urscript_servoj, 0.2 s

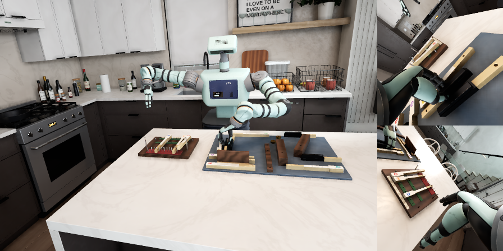R joints 135 119 -118 122 116 -70 33, 408 -392 1121, 0 0 -100, 97 25 0, 81, tips 13 -10 103, 20 89 104, 5 90 105. L joints 63 38 -44 82 114 -87 -16, 530 71 945, 0 0 -100, -6 100 0, 8, tips 13 -28 105, 20 -49 105, 6 -49 106. Torso joints 262. Base. Camera 1674 245 1450, -90 -29 -33, -28 96 -8
servoj([2.3490, 2.0818, -2.0554, 2.1306, 2.0219, -1.2166, 0.5677]) # right
rq_move(0) # right
set_thumb([0.013, -0.010, 0.103]) # right
set_index([0.020, 0.089, 0.104]) # right
set_middle([0.005, 0.090, 0.105]) # right
servoj([1.1042, 0.6615, -0.7682, 1.4281, 1.9888, -1.5132, -0.2861]) # left
rq_move(229) # left
set_thumb([0.013, -0.028, 0.105]) # left
set_index([0.020, -0.049, 0.105]) # left
set_middle([0.006, -0.049, 0.106]) # left
set_torso([0.262])
set_base([0.000, 0.000, 0.0000])

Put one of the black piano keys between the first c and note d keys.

set_thumb([0.012, -0.010, 0.103]) # right
set_middle([0.006, 0.090, 0.105]) # right
rq_move(240) # left
set_thumb([0.013, -0.032, 0.104]) # left
set_index([0.020, -0.048, 0.105]) # left
set_middle([0.006, -0.047, 0.105]) # left
